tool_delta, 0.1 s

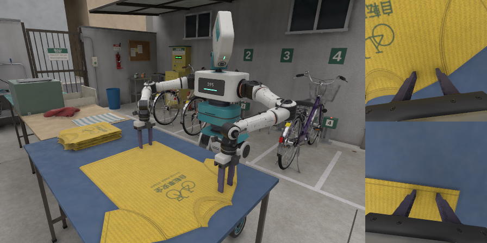R -228 552 1197, 0 100 -1, 71 0 70, 60. L 193 552 776, 0 100 0, 71 0 70, 60. Base. Camera 567, 0 31 95, 100 -1 0

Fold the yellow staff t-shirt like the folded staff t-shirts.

R500500503500500500494 L500500504500500500495 B500500500
